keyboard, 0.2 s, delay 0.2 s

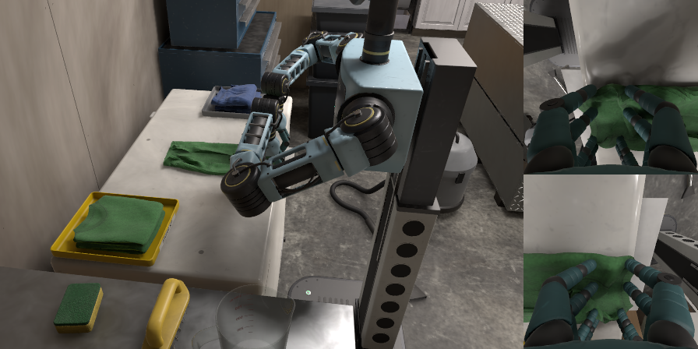R 40 742 1159, -2 99 -13, 99 0 -12, 37, tips 18 -27 131, 19 26 131, -19 26 131, -19 -27 131. L 19 744 1048, 2 99 13, -99 1 12, 37, tips 18 26 131, 19 -26 131, -19 -27 131, -19 26 131. Base. Camera 764, 1 59 81, 100 -1 0

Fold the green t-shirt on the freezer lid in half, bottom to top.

R> f2
